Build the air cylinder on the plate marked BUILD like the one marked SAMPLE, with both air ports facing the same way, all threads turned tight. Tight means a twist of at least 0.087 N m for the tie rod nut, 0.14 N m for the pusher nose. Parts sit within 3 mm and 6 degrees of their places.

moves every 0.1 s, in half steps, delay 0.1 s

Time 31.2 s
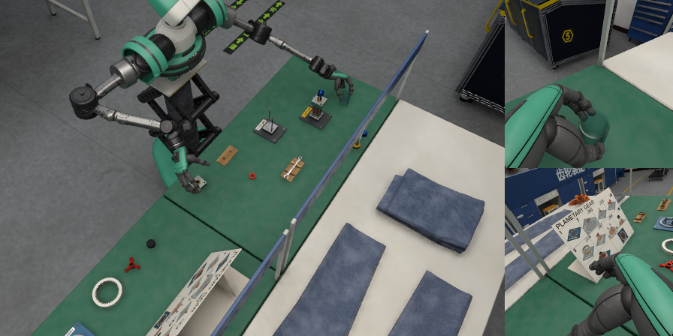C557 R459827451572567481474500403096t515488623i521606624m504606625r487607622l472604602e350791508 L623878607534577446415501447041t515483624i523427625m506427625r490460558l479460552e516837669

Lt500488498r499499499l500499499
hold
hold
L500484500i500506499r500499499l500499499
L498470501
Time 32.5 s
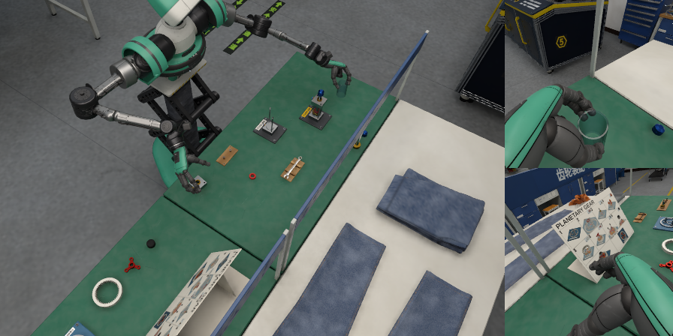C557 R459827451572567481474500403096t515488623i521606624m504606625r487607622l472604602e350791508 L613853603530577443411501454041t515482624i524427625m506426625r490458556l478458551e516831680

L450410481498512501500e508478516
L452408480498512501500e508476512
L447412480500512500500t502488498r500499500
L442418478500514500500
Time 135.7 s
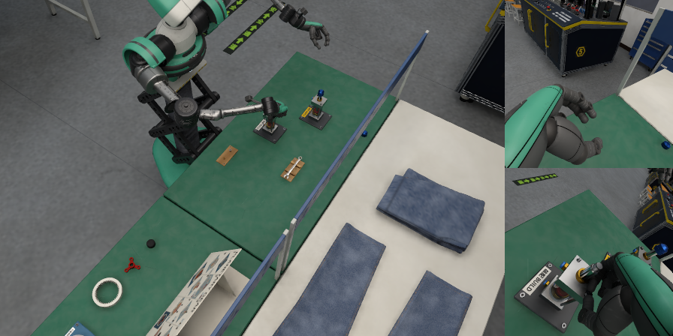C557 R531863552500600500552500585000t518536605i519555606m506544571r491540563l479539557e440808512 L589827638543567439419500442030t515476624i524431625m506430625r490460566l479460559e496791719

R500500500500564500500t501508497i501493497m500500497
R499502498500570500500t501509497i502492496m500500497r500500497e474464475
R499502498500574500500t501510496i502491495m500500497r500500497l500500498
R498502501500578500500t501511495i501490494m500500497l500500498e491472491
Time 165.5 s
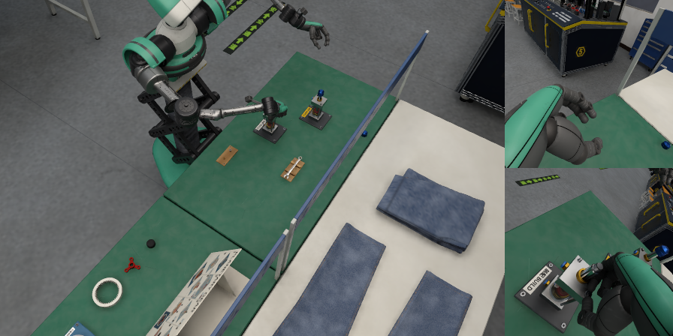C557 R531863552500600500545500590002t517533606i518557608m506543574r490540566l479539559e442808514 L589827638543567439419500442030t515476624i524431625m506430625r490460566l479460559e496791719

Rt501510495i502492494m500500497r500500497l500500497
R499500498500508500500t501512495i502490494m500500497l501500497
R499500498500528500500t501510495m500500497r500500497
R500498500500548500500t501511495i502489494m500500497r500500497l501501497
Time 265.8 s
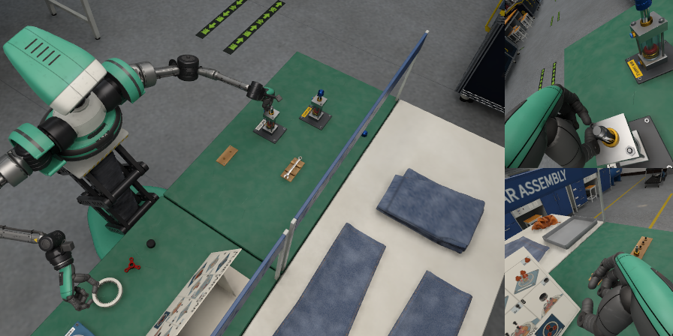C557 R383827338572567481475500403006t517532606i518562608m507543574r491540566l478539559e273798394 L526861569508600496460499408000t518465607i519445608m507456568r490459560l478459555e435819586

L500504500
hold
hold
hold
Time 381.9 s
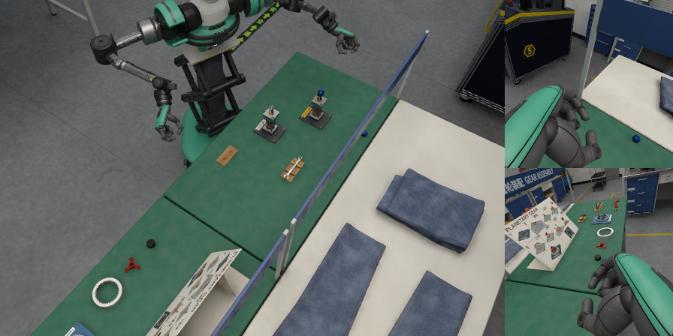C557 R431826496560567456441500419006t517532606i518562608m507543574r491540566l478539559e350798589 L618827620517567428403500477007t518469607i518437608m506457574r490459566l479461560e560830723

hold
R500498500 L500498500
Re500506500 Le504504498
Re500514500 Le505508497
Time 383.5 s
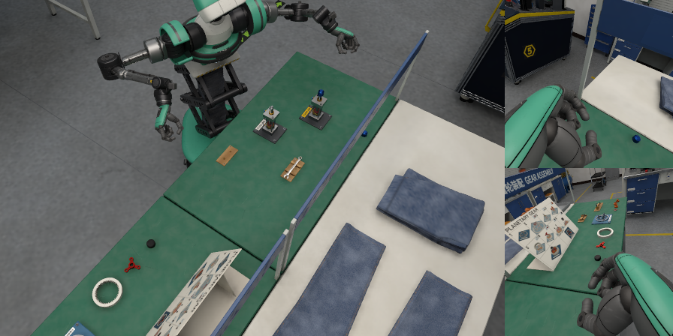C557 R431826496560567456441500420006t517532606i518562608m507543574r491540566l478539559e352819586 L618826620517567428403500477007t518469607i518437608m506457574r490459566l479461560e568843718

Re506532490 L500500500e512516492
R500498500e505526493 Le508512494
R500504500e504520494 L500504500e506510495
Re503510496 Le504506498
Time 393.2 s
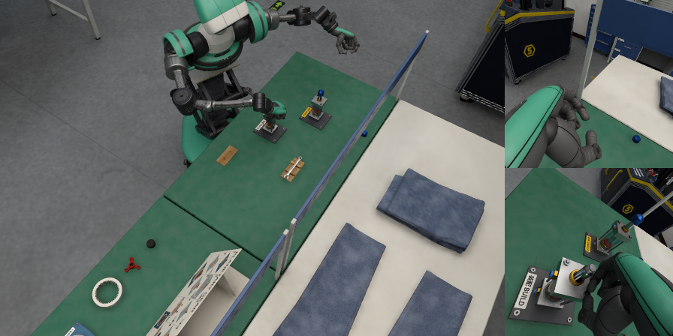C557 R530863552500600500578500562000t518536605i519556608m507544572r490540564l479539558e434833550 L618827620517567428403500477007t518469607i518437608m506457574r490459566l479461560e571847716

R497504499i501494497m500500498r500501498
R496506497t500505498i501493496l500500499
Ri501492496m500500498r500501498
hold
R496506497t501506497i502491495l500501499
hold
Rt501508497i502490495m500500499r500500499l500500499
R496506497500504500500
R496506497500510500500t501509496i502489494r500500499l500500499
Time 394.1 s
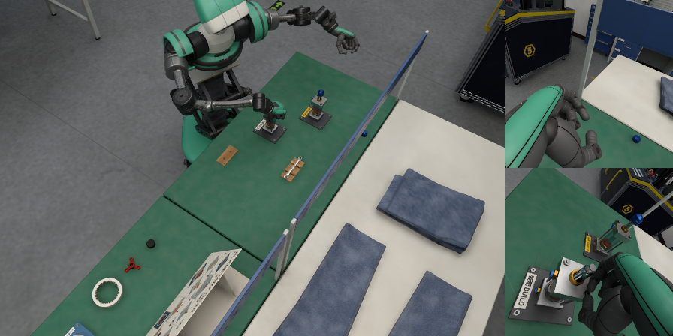C557 R530863551500600500578500562000t518536605i519556608m507544569r490541561l478540556e434834550 L618827620517567428403500477007t518469607i518437608m506457574r490459566l479461560e571847716

R497506495500514500500e485496497
R497506495501516502500t501510495i502487492m500500499r500500499
R496506497501522502500
R497506495500530500500
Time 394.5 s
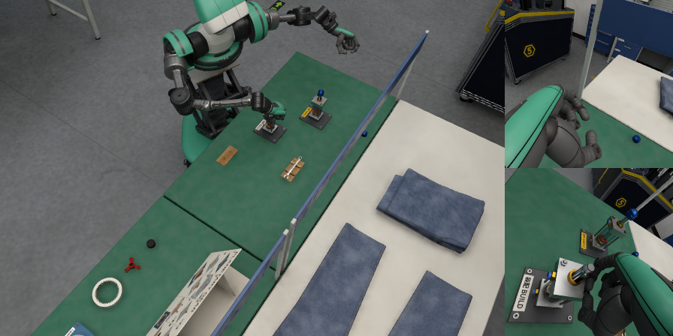C557 R530863551500600500585500553000t518536605i519557608m507544568r490541560l478540555e431833549 L618827620517567428403500477007t518469607i518437608m506457574r490459566l479461560e571847716

R496506493500536500500t502512494i503486491m500500499r500501499l501500499
R496506493500538500500
R495506496500538500500t502513493i503485490m500501499
R495506496500538500500e476488497
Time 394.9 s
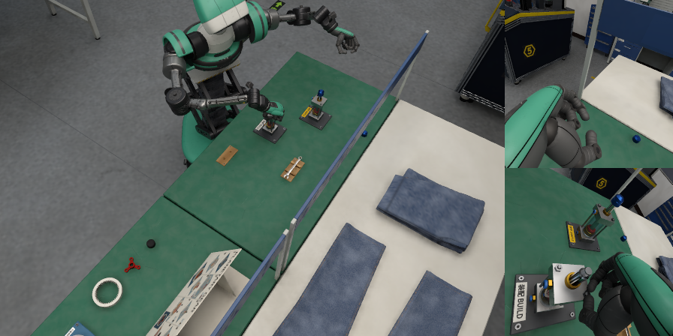C557 R530863551500600500594500533000t517536605i519557608m507544567r490542559l479540554e427832549 L618827620517567428403500477007t518469607i518437608m506457574r490459566l479461560e571847716

R495508496500538500500t503514492i503483489m500500499r500500499l500501499
R495508496500538500500
R493508495501538502500t504515491i503482488m500500499
R494508496501538502500
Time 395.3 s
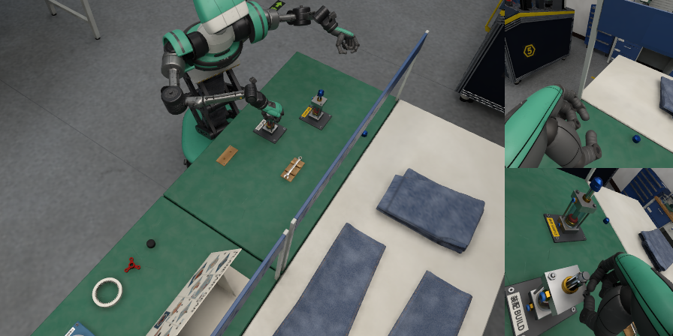C557 R530863551501600500600499502000t516536605i519557608m507544566r490542559l478541553e422829548 L618827620517567428403500477007t518469607i518437608m506457574r490459566l479461560e571847716

R494506496498538501500t504516491m500501499r500501499l500500499
R495506498498538501500
R495506498501538502500t503517490i504481487m500500499e496484500
R493508499501538502500
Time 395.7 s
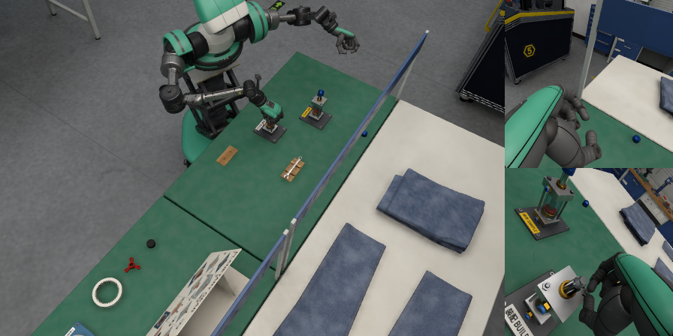C557 R529863550501600500597499475000t517537605i519556608m507545565r490543558l478541552e422826548 L618827620517567428403500477007t518469607i518437608m506457574r490459566l479461560e571847716

R493508499499538503500t504518489i504481486r499500499
R493508499498538501500
R493508499500530500500t505519489i505479485m500500499l500501499
R495508498501518502500
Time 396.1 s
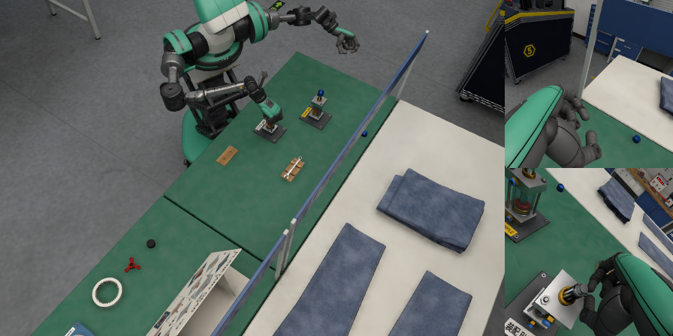C557 R529863550501600499586499450000t516537605i519556608m507545564r490543557l478541552e423824548 L618827620517567428403500477007t518469607i518437608m506457574r490459566l479461560e571847716

hold
R496508500499504503500
hold
hold
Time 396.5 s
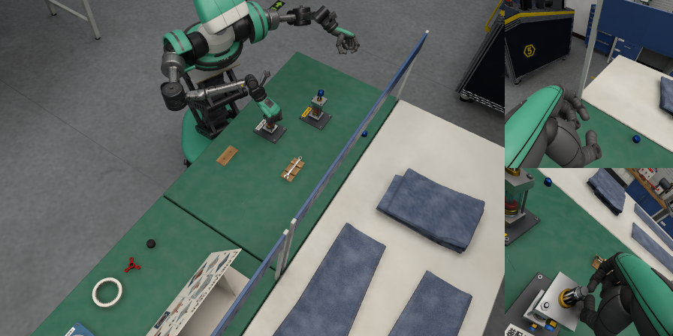C557 R528863550501600500584499445000t516537605i519556608m507545563r489543557l478542551e424824548 L618827620517567428403500477007t518469607i518437608m506457574r490459566l479461560e571847716

R501504502501494502500t504515492i504484489r500500499
R505498504501486502500t501505498i501494497
R505494504500470500500t500499500i500501500r500500501
R505490506500452500500r500500501
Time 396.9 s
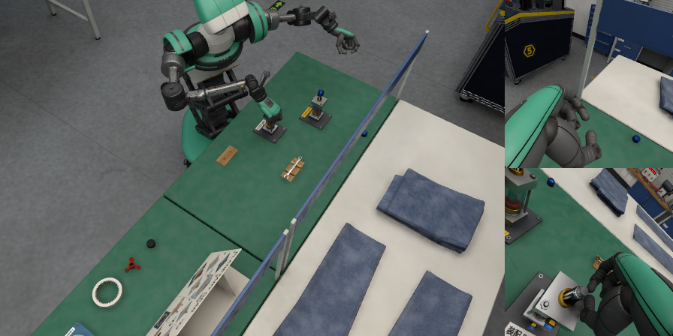C557 R529863550500600500587500451000t516537605i518556609m507545563r490543556l478542551e423825548 L618827620517567428403500477007t518469607i518437608m506457574r490459566l479461560e571847716

R506488508502432499500t500497500i500503500e490510498
R503492505500416500500t500497500i500504500m500500501e502516499
R503498501500410500500t500495501i499506500m500499505r500500503l500500503e512526501
R503502501502412499500t500497501m499500506r500500504l501498505
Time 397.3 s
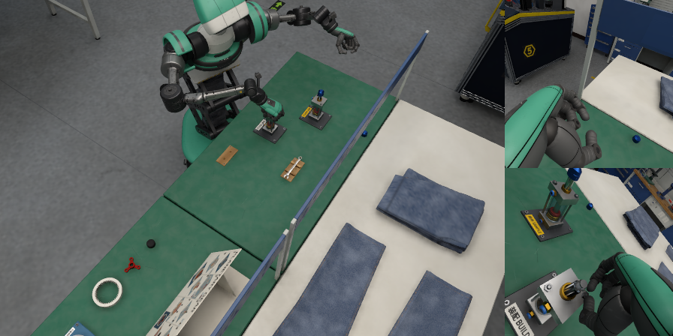C557 R529861551499600499600501494002t516535605i518558609m507545564r490543557l478542551e423827548 L618827620517567428403500477007t518469607i518437608m506457574r490459566l479461560e571847716

R502508499502420499500t501498501m499500506r500498506l501497504
R503508501501432497500i500501499m500500506r500500503l501498504
R501506502499458498500m500500502r500500502l501499503
Rm500500502r500500502
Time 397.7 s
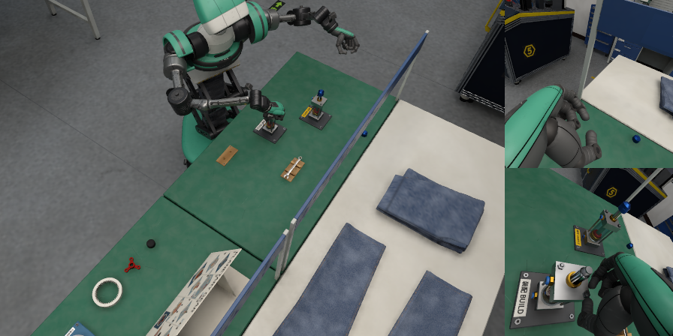C557 R530863551501600500584499554007t517532606i518563608m506544572r490542563l478539557e432833549 L618827620517567428403500477007t518469607i518437608m506457574r490459566l479461560e571847716

Rm500500502l500500502
Rm500500502
Rr500499501l500500501
Rm500500501
R500496500500498500500r500499501
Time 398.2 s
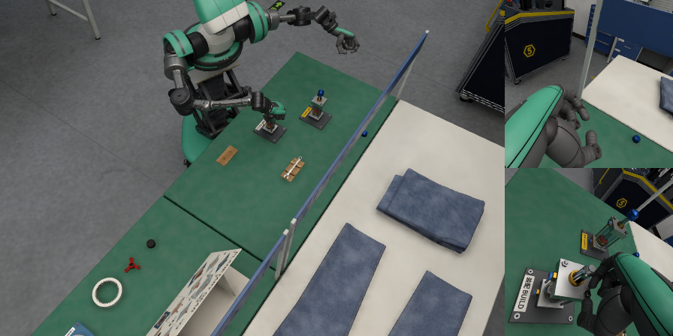C557 R530863551500600500583500557007t517532606i518563608m506544574r490541565l478539559e432833550 L618827620517567428403500477007t518469607i518437608m506457574r490459566l479461560e571847716

R500490500500494500500
R500490500501492502500r500500501
R500496500500490500500
R500502500500490500500
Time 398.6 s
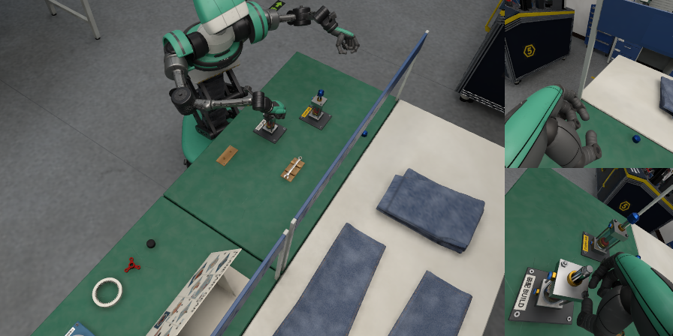C557 R530862551500600500579500561007t517532606i518563608m506543574r490540566l478539559e434832550 L618827620517567428403500477007t518469607i518437608m506457574r490459566l479461560e571847716

R498508501500490500500
R498508501
R500504500500498500500
hold
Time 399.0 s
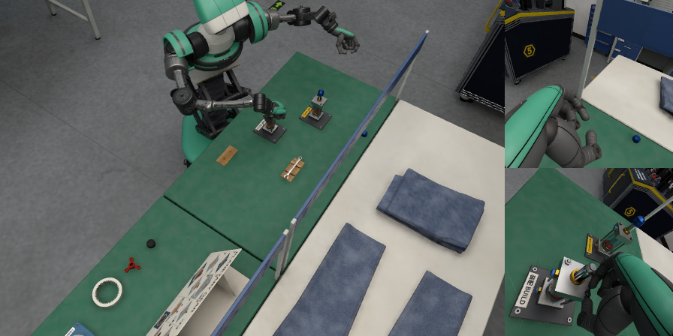C557 R530863551500600500576500565007t517532606i518563608m506543574r490540566l478539560e435833550 L618827620517567428403500477007t518469607i518437608m506457574r490459566l479461560e571847716

hold
Rt500502500i500498500
Rt500505500i500495500
hold
Ri500495500
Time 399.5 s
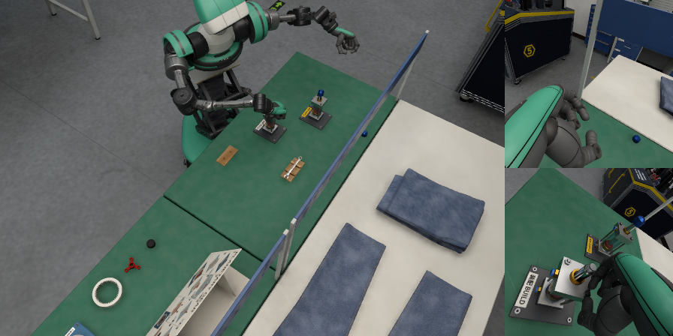C557 R530863551500600500576500565001t517535606i518560608m506543574r490540566l478539560e435833550 L618827620517567428403500477007t518469607i518437608m506457574r490459566l479461560e571847716

Ri500495500
Rt500496500i500495500
Rt501500498i501497498
Rt501501498i501497497m500500498r500500498l501500499
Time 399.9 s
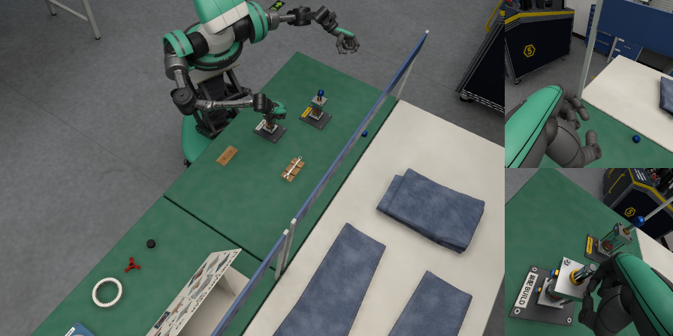C557 R530863552500600500576500565001t517534606i519556608m506543574r490540566l478539560e435833550 L618827620517567428403500477007t518469607i518437608m506457574r490459566l479461560e571847716

Rt501504499i501496498l501500498
Rt500503499m500500497r500500498
Rt500504499i501495498r500500498l500501498
R497502499t500505498i501494497m500500498
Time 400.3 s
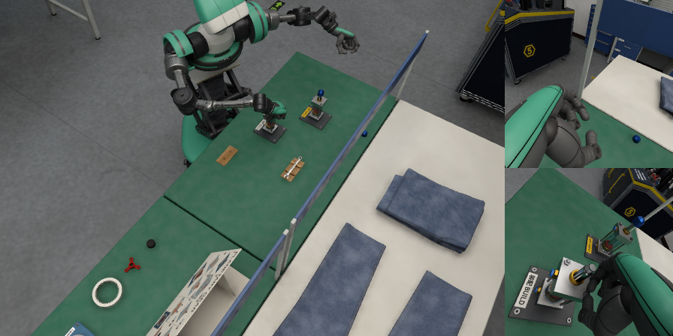C557 R530863552500600500576500565000t518536606i519556608m507544571r490540563l479540557e435833550 L618827620517567428403500477007t518469607i518437608m506457574r490459566l479461560e571847716

R497506499t500506498i501493497r500501498
R496506497t500506497i501492496m500500498l500500499e497496499
R496508497t500507497
R495508496t501507496i502491495r500500499
Rt501508496m500500499r500500499l500500499
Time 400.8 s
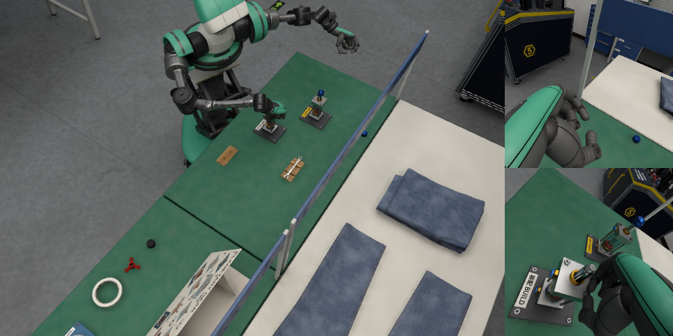C557 R530863552500600500576500565000t518536606i519556608m507544569r490541562l478540556e435832550 L618827620517567428403500477007t518469607i518437608m506457574r490459566l479461560e571847716

hold
Rt501509496i501489494m500500499r500500499
hold
R495506498500506500500t500510495i500488493m500500499l501500499
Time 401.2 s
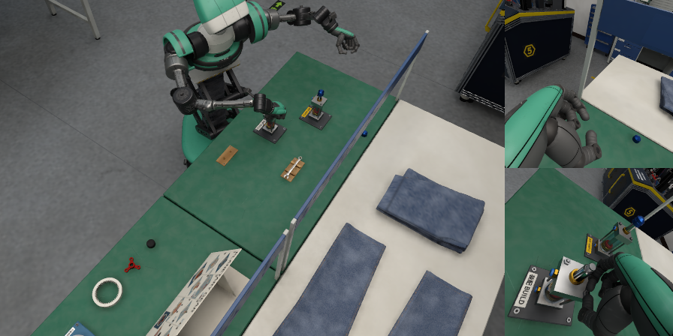C557 R530863551500600500576500565000t518536605i521557608m507544568r490541561l478540555e435832550 L618827620517567428403500477007t518469607i518437608m506457574r490459566l479461560e571847716

R495506498500512500500
R496506497501514502500t501511494i499487492r500501499
R497506495500518500500
R499506494500526500500t503512494i497486492m500500499r500501499l500501499
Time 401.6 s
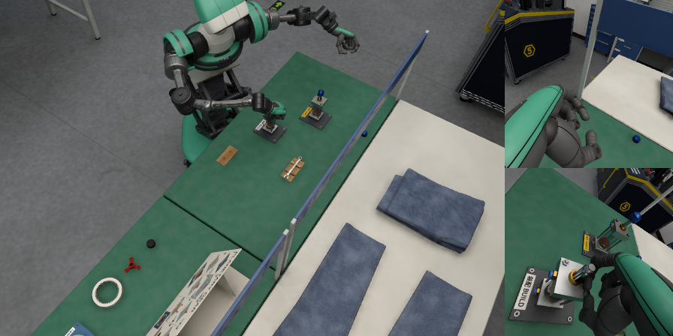C557 R530863551500600500582500558000t517537605i522557608m507544568r490541560l479540554e432832550 L618827620517567428403500477007t518469607i518437608m506457574r490459566l479461560e571847716

R498506492500532500500
R497506495500528500500t503513493i503485491m500501499r500500499
R495506496500522500500t503514492i503484489m500501499l500500499
R497508495500518500500
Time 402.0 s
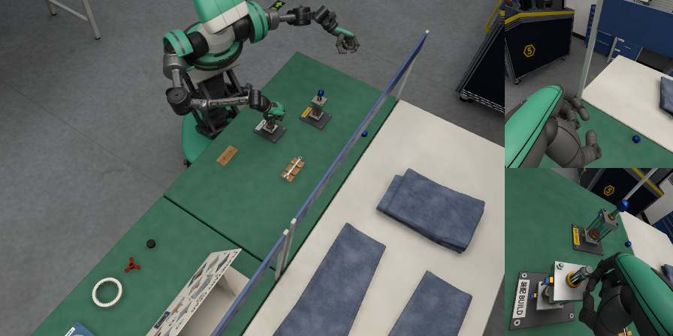C557 R530863551500600500591500542000t517536606i520557608m507544567r490542559l479541554e429832549 L618827620517567428403500477007t518469607i518437608m506457574r490459566l479461560e571847716

R497506495500516500500t503515491i503483488m500500499r500500499
R495506496500516500500e487490497
R496506497501518502500t503516491i504482488m500500499r499501499
R496506497501518502500
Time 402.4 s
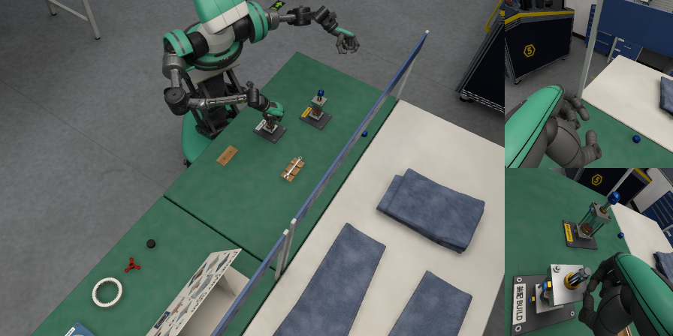C557 R530863551501600500596499529000t517536606i519557608m507544565r490542558l478541553e426830548 L618827620517567428403500477007t518469607i518437608m506457574r490459566l479461560e571847716

R495508496500518500500t504518490i504481487m500500499r500501499l500501499
R495508496500518500500
R496508497500516500500t504519489i504480486m500500499r500500499
R496508497499516503500
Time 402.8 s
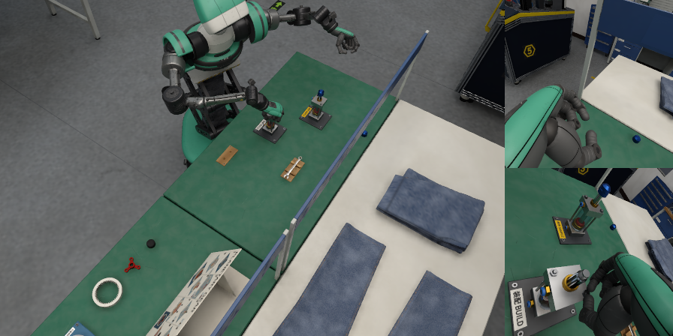C557 R530863551501600500598499518000t517536606i518557608m507544565r490543558l478542552e424830548 L618827620517567428403500477007t518469607i518437608m506457574r490459566l479461560e571847716

R496508497499518503500t504520488i505479485r500500499
R496508497500518500500
R495508496500516500500
R495508496500516500500
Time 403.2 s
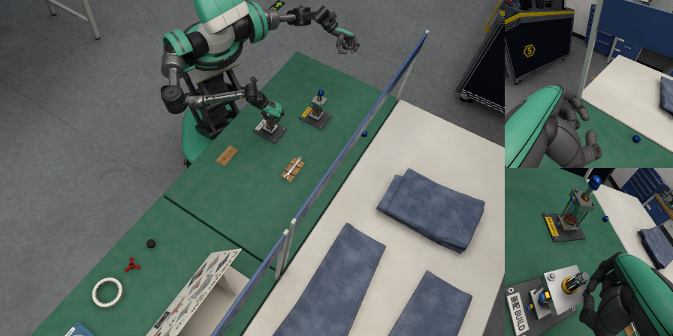C557 R530863551500600500600500506000t516536606i518557608m507545564r490542557l478542552e423829548 L618827620517567428403500477007t518469607i518437608m506457574r490459566l479461560e571847716

R496508497501518502500
R496508497501518502500t505520487i505479484m500501499r500501499l500500499
R496508497498516501500
R497508499500514500500
